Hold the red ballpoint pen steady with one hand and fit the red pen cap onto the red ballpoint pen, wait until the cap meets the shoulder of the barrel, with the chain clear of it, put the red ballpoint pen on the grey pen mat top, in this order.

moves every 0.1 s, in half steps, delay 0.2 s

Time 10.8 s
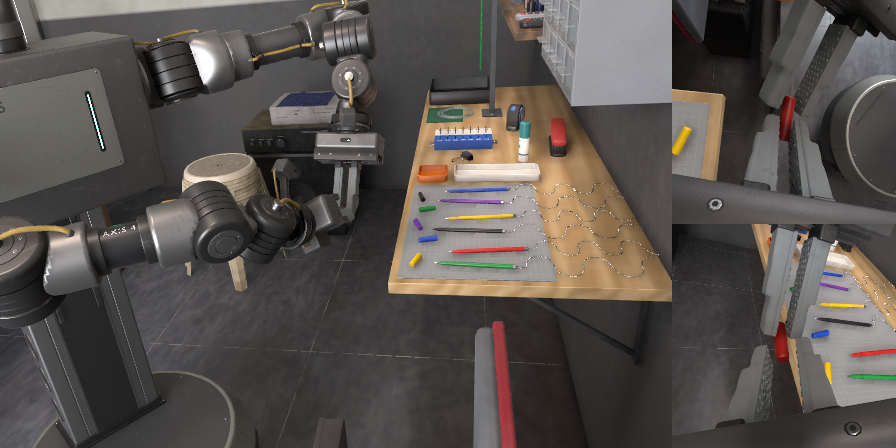C527 R493603470548536580582450473017e399575394 L494602474484586452405500531010e502540569

hold
hold
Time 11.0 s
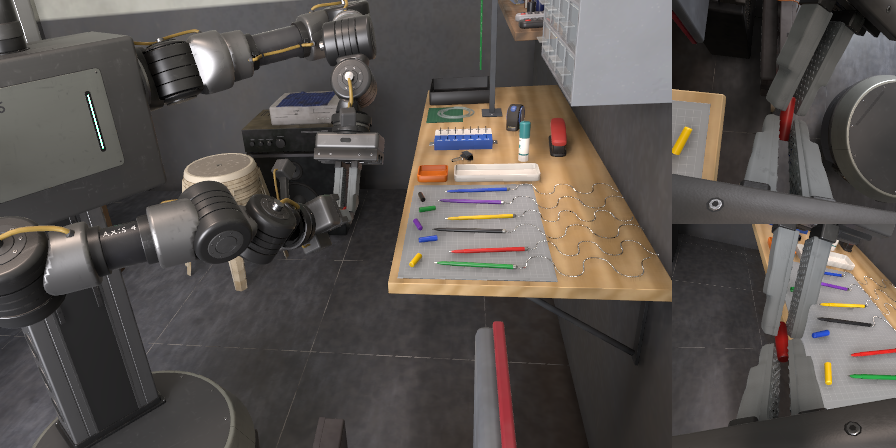C527 R493603470548536580582450473009e399575394 L494602474485586452405500530010e502540569

hold
L499500502500500500514
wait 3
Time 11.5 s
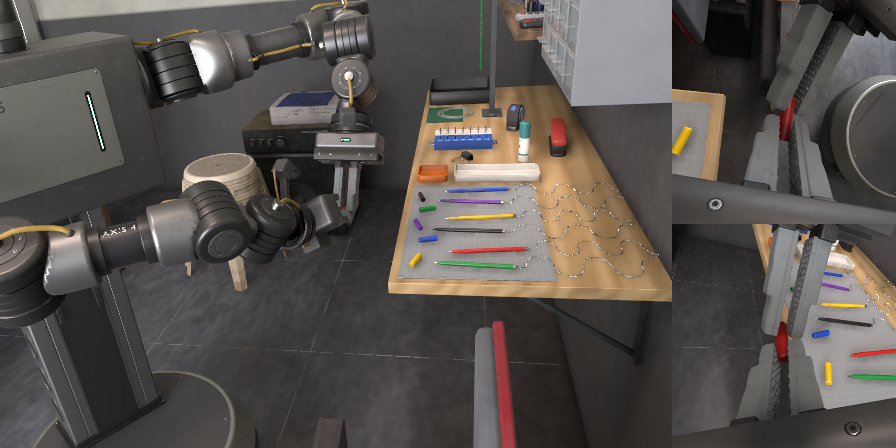C527 R493603470548536580582450473009e399575394 L494602474485586452405500530013e502540569

R496500488 L502494508500498500500
R488500467 L509482527500494500500
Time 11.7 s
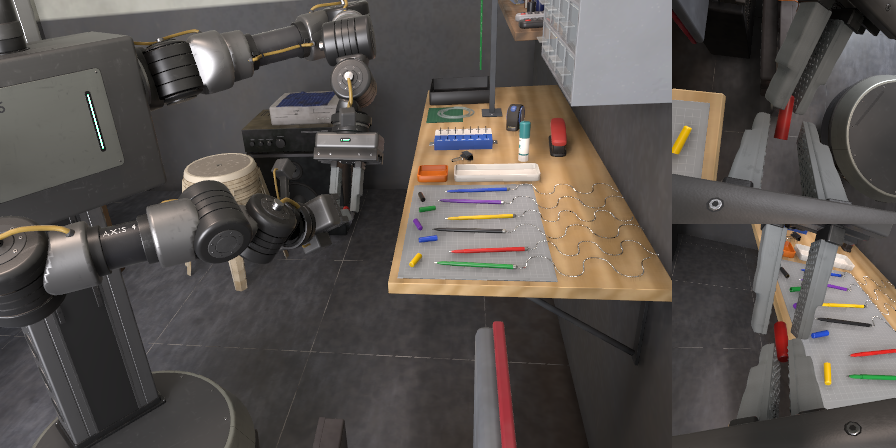C527 R493603470548536580582450473009e399575394 L494602474485586452405500530024e502540569

R480500444503502502500 L520476536500486500500
R476502427508508507500 L534480532500474500500
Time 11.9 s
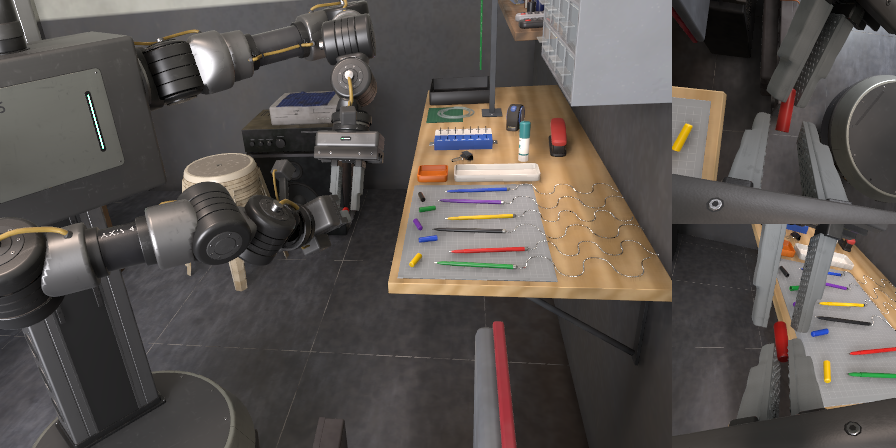C527 R493603468548536580582450473009e399575393 L494601475485586451404500529024e502541570

R482504430513514513500 L544492520500466500500
R491504453518522516500 L548504506498462499500
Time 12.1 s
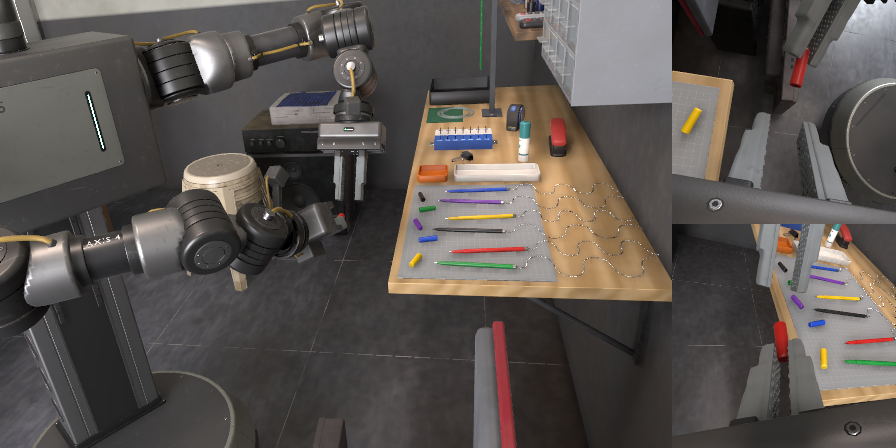C527 R491603463549535580582451472009e396575389 L496599479487586451403500526024e499541574

R499504478522524518500 L546512498498462499500
R503504488522526518500 L544514497501462498500
